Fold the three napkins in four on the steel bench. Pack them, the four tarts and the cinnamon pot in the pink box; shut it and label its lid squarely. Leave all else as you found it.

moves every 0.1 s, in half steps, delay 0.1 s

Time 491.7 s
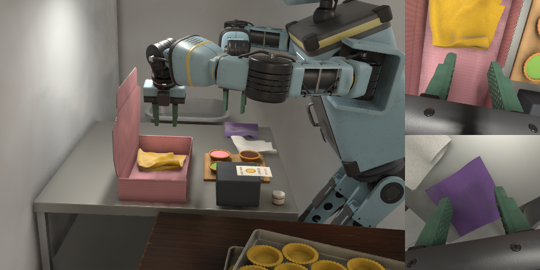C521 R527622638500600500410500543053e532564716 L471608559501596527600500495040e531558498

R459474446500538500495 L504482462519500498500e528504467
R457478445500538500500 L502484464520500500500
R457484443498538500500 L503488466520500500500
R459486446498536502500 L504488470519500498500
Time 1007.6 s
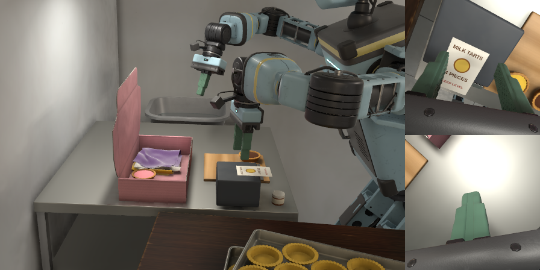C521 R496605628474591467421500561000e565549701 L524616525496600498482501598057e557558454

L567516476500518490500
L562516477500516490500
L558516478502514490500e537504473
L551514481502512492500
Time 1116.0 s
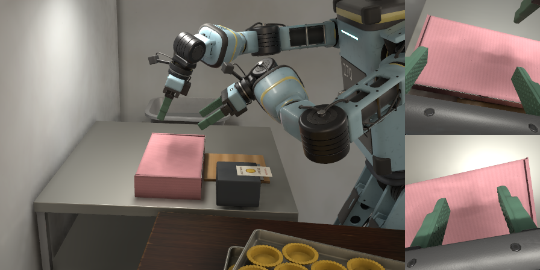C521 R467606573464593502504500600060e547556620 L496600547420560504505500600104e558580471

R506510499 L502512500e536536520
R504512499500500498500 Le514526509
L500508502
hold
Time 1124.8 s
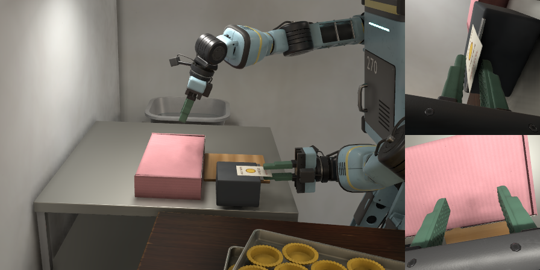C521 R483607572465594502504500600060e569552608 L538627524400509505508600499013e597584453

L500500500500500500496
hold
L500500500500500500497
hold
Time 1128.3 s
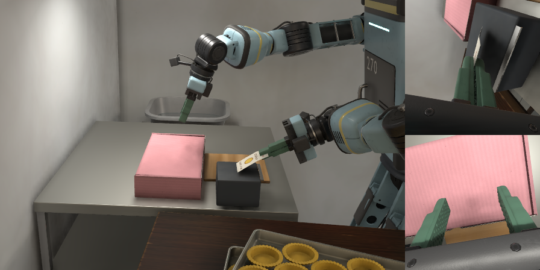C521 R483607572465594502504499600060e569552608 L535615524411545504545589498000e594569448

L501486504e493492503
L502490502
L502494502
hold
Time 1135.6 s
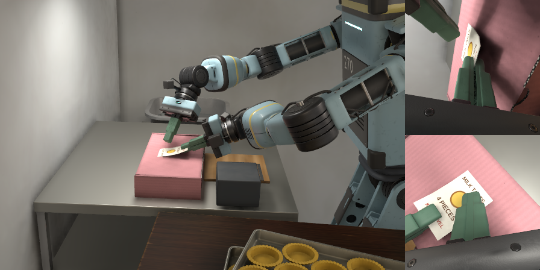C521 R472623562466574443414500551000e553577639 L484626558409541507541591497000e554579483

R500510490
R500510492
R501510494
R501508494
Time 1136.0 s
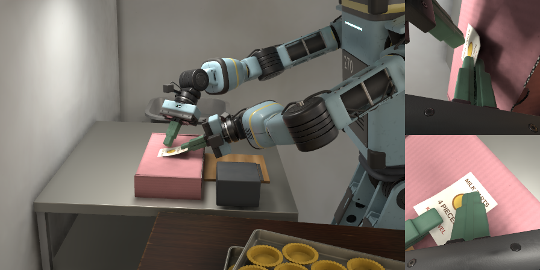C521 R472625560466574443414500551000e553578636 L484626558409541507541591497000e554579483

hold
R500502498
hold
hold
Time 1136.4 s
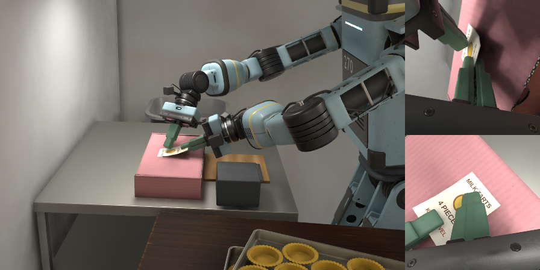C521 R472626559466574443414500551000e554578635 L484626558409541507541591497000e554579483

R498502498
R497504495
R497506493
R497506495
R497506495
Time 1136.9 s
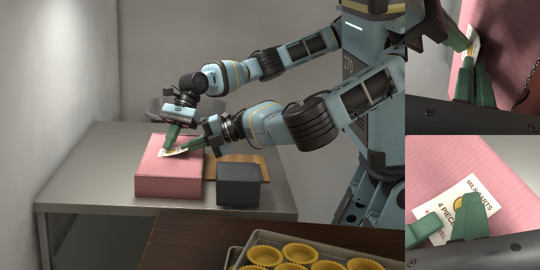C521 R472627558466574443414500551000e554578633 L484626558409541507541591497000e554579483

R497506493
R497504495
R498504498
hold
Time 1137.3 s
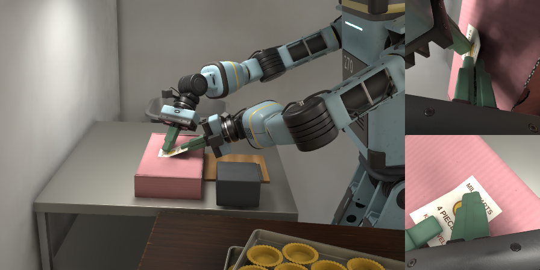C521 R471628557466574443414500551000e554578631 L484626558409541507541591497000e554579483

L500500500
hold
hold
R500504500
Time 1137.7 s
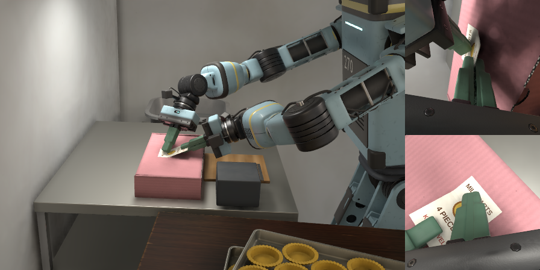C521 R471628557465574443414500551000e554578631 L484626558409541507541591497000e554579483

R500506500
hold
R500508500
hold
hold
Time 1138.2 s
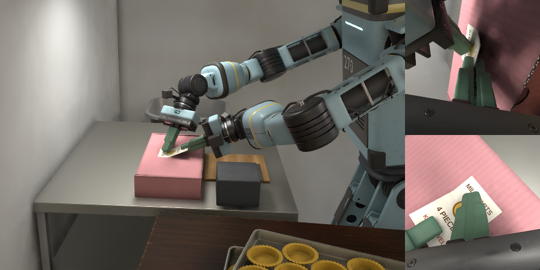C521 R471628557465574442414500551000e554578631 L484626558409541507541591497000e554579483

hold
L500498500500502500508
L498496500500502500512
L498496500
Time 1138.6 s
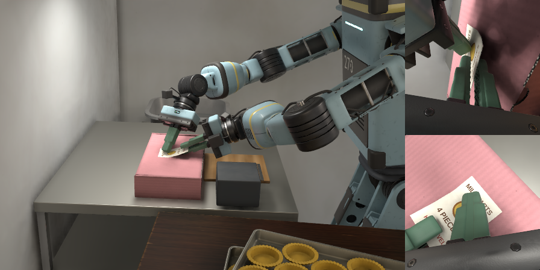C521 R471628557465574442414500551000e554578631 L484626558409541507541591497012e554579483

L498496500
hold
L500498500
hold
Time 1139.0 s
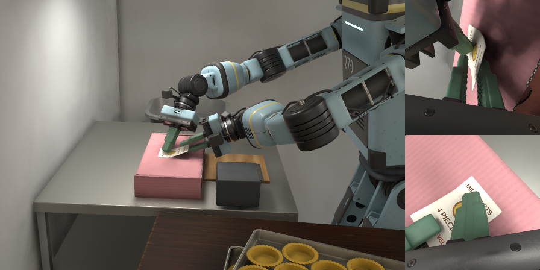C521 R471628557465574442414500551000e554578631 L484625558409541507541591497012e554579482

L502498500
L504498499
L509498498e498494498
L515498497
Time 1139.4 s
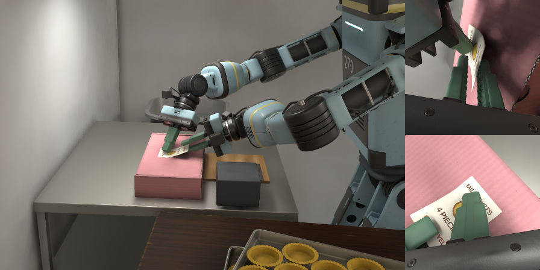C521 R471628557465574442414500551000e554578631 L485625558409541508541591497012e554578482

L519496498
L521498498
L521498498
L523498497
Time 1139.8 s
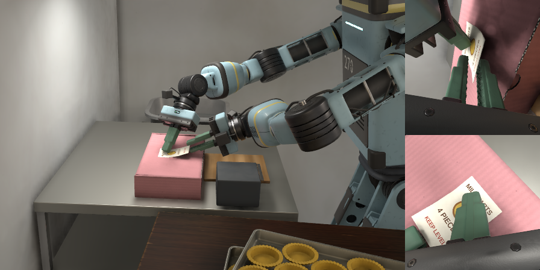C521 R471628557465574442414500551000e554578631 L489624558409541508541591497012e554578481

L521498498
L516498500
L512498501
hold
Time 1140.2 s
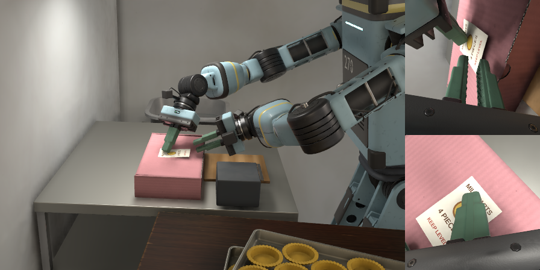C521 R471628557465574442414500551000e554578631 L494623557409541508541591497012e555579479

hold
hold
R500502500 L502496498
R498496500 L507492495
R494492501 L512486492500498500500
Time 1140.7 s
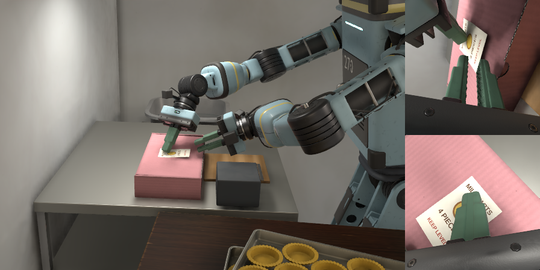C521 R471628557465574443414500551000e554578631 L494623557409541508541591497012e556579478

R488490499 L514482493
R486496499 L516482493
R486502499 L518482492
R492508500 L517484489e500488490
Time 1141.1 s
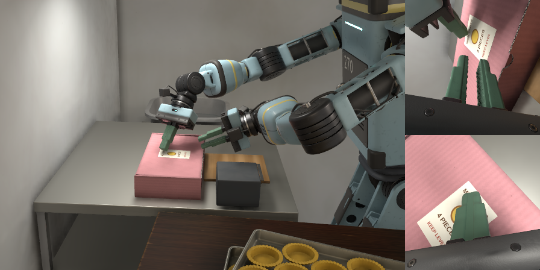C521 R468627557466574443414500551000e553575627 L498619555409541507541591497012e556578476

R498510500 L517484489500498500508
R500512502 L517484487
R500508500 L516484485500498500509
L514484483
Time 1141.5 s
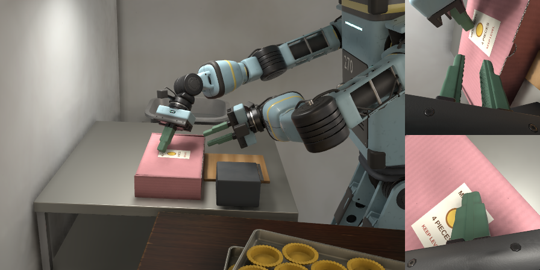C521 R468628557465574443414500551000e553575625 L501616553409541506541591498020e557576474

L514486481500500500508
R502502500 L515484479
R502498500 L515484479500498500508
R512494501 L515482479
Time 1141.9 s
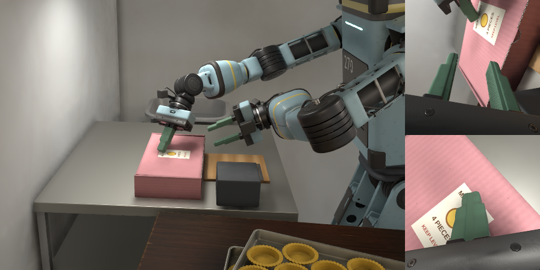C521 R468628557465574443414500551000e553575626 L504612549409541506541591498036e559574469

R525490499 L515484479500498500508
R533496501 L512488482
R531502501e504514538 L509490486500500500508
R518510500e502508521 L506494489
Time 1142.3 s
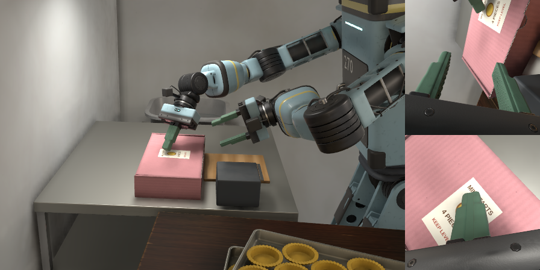C521 R473627557465574443414500552000e554579635 L507608544409541505541591498059e561572465

R506510499e501504504 L504496493
R502512498 L503500497
R500506500
R500508500
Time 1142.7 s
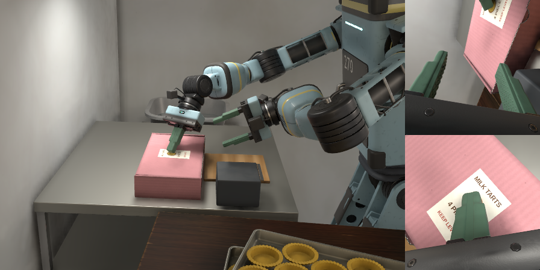C521 R475628557465574443414500551000e554579635 L508607543409541505541591498060e562572464

R500506500
R500502500
R502496498
R511492498
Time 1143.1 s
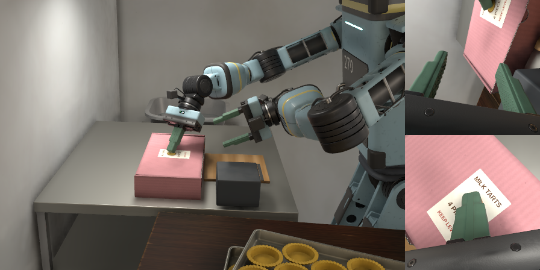C521 R475628557465574443414500551000e554579635 L508608543409541505541591498060e562572464

R519490498
R524498501
R524504501
R515508499
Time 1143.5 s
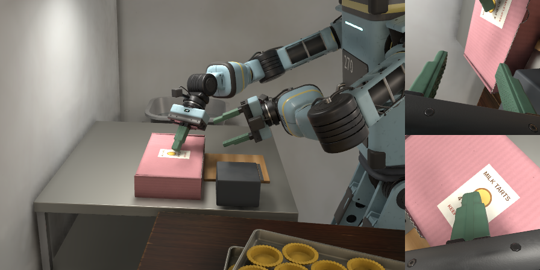C521 R480627557466574443414500551000e555581640 L508607543409541505541591498060e562572464

R504510499
R500508498
R500506500
R500506500
hold
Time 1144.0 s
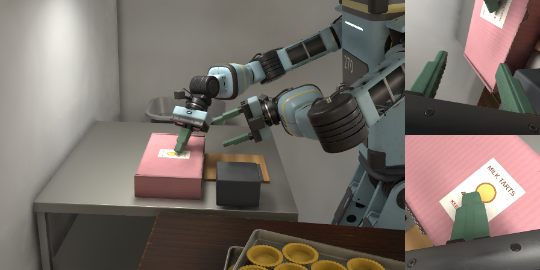C521 R480628557465574443414500551000e555582640 L508607543409541505541591498060e562572464

R500502500
R502496500
R510492500
R519490498
R523496499
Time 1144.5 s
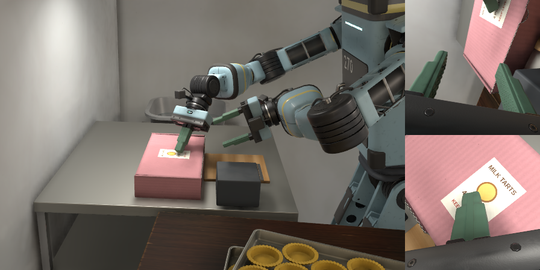C521 R482627556466574443414500551000e556582642 L508608543409541505541591498060e562572464

R522504501
R515508499
R504510499
R500510500
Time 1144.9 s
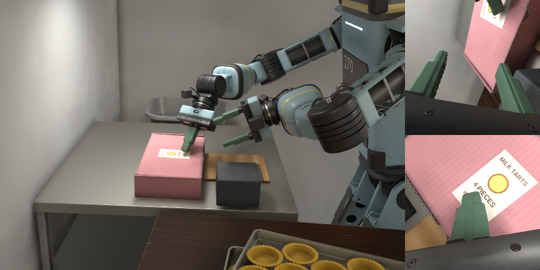C521 R485628556466574443414500551000e557584644 L508608543409541505541591498060e562572464

R500508500
hold
hold
hold
R500500500
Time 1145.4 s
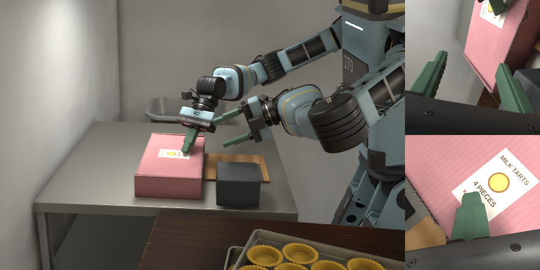C521 R485628556466574442414500551000e557584644 L508608543409541505541591498060e562572464

R500494498
R501488488
R499488477
R500498471
R500504471
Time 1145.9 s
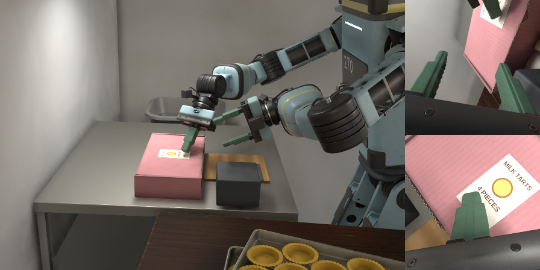C521 R485627553466574443414500551000e556583641 L508607543409541505541591498060e562572464

R500508484
R501510496
R502512500
R500510500
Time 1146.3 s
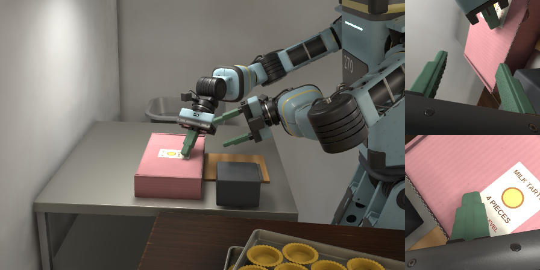C521 R485628550466574443414500551000e556583638 L508608543409541505541591498060e562572464

hold
R500506500
R500500500
R498494500
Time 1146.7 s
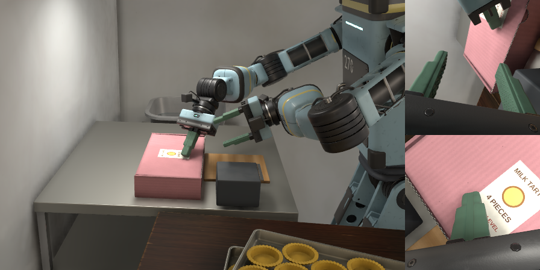C521 R485628550466574442414500551000e556583638 L508608543409541505541591498060e562572464

R484488500
R469486501
R463496502
R465504502
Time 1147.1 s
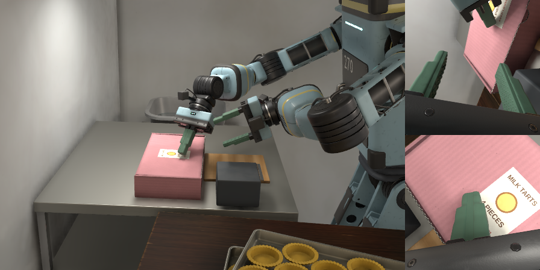C521 R482627550466574443414500551000e555582636 L508607543409541505541591498060e562572464

R479508502
R492510500
R498510500
R500508502
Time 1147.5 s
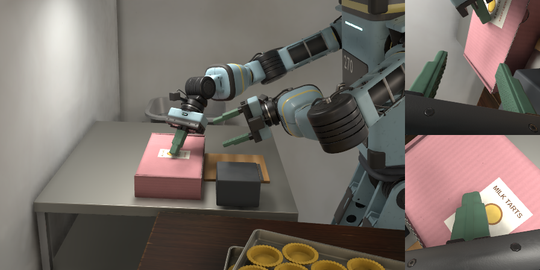C521 R477628551466574443414500551000e555580631 L508608543409541505541591498060e562572464

R500508502
hold
R500500502
R498494502
R483490502
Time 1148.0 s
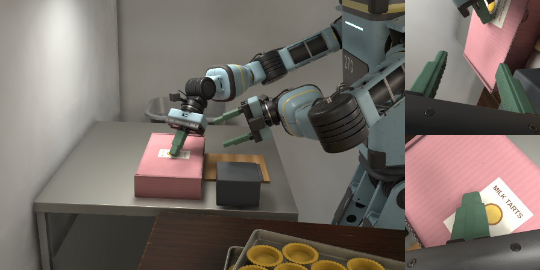C521 R477628551466574442414500551000e555580631 L508608543409541505541591498060e562572464

R469488501
R463494500
R465504501
R479510502500500500500
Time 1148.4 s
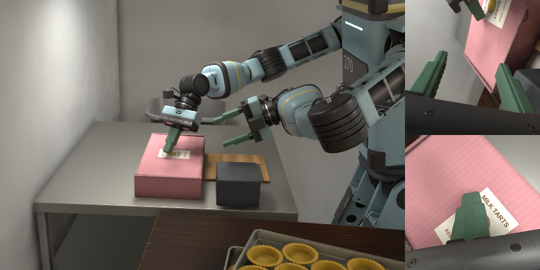C521 R470626551466574443414500551000e554574622 L508607543409541505541591498060e562572464

R494512501
R498510502500500500500
R500508500 L500500500
hold
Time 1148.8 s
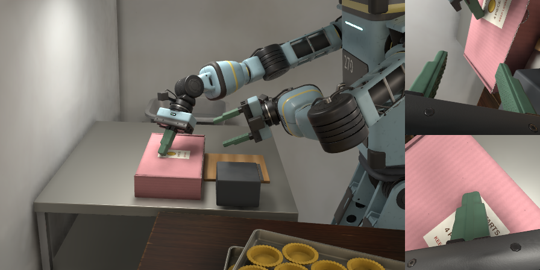C521 R468628551466574442414500551000e554573619 L508607543409541505541591498060e562572464

R500510500
hold
hold
R500502500
R499496504
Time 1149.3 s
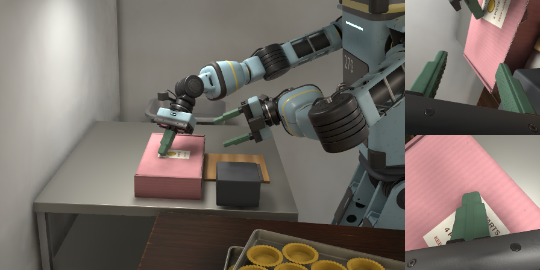C521 R468628551466574442414500551000e554573619 L508608543409541505541591498060e562572464

R499490522
R501488543
R504496554e495514569
R503506550e497512559
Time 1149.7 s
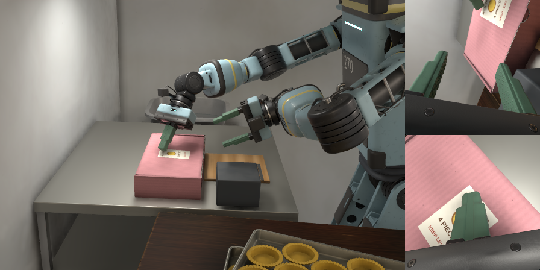C521 R469626557466574443414500551000e553575626 L508607543409541505541591498060e562572463

R502508529
R502512509
R498508498
R500510500
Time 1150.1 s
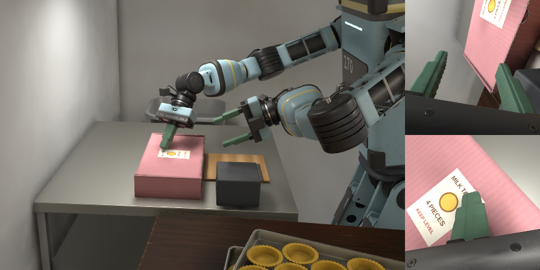C521 R469628563466574443414500551000e553577634 L508607543409541505541591498060e562572463

hold
R502508500
R500502500
R504494501
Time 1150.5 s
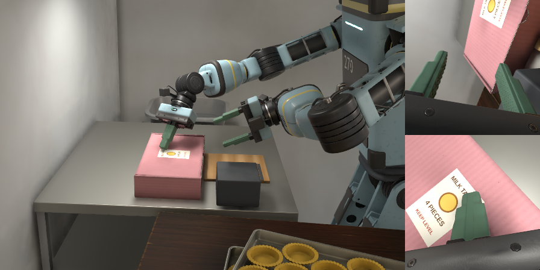C521 R469628563466574442414500551000e553577634 L508608543409541505541591498060e562572463

R516490500
R529490498
R539500498
R537506498
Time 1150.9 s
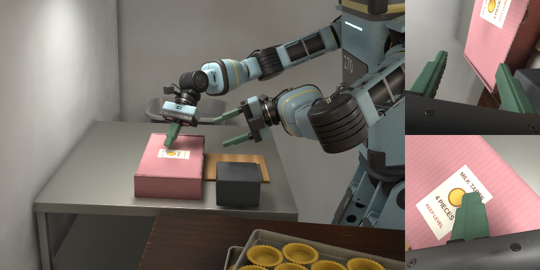C521 R475626562466574443414500551000e554580640 L508607543409541505541591498060e562572463

R523510499
R506510499
R500510498
R500508498
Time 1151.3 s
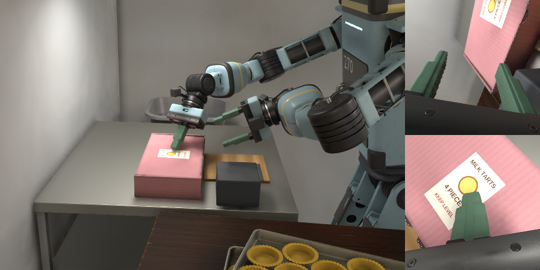C521 R477628562466574442414500551000e555581643 L508607543409541505541591498060e562572463

hold
hold
R500500500
R504494499
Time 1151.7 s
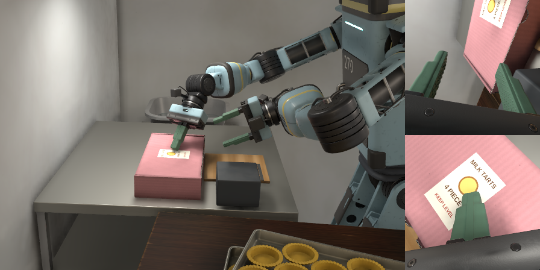C521 R477628562466574442414500551000e555582643 L508608543409541505541591498060e562572464

R517490498
R531488499
R539498500
R535506498
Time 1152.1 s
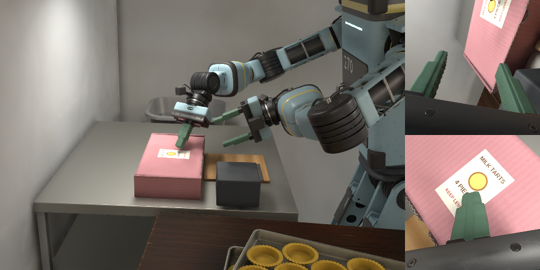C521 R482626562466574442414500551000e556582646 L508607543409541505541591498060e562572463

R521510496500500500500
R507510497
R500510500
R500510500
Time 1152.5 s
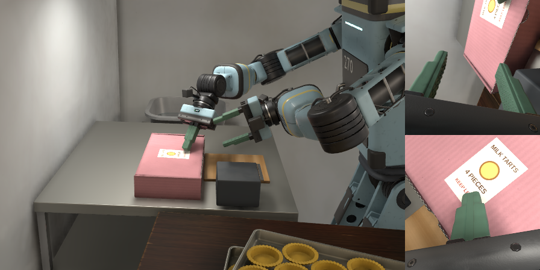C521 R486628561466574442414500551000e557585649 L508607543409541505541591498060e562572463

hold
hold
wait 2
R502500502 L500498498
R503492505 L499496496500500502503
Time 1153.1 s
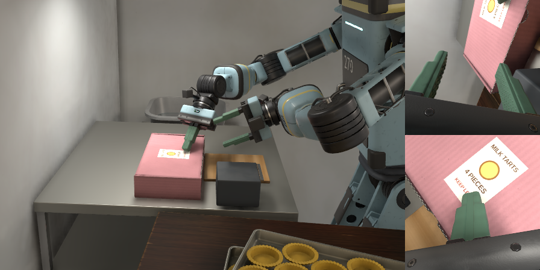C521 R486628561466574442414500551000e558585649 L508608543409541505541591498060e562572463

R503482507 L499494494
R503472507e495484515 L501494494
R504470509 L502494492
R506472511500500500510 L500494490500500502504
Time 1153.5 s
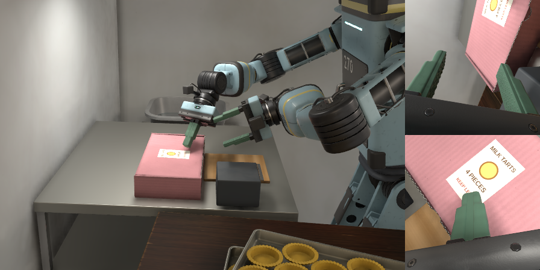C521 R487625562466574442414500551000e557583651 L508607542409540505540592498063e562571462

R507474516500502500500 L500494490
R508470518500504500512 L500494490
R511468525502504498500 L500492490
R513468534502506498510 L502492490500500502504
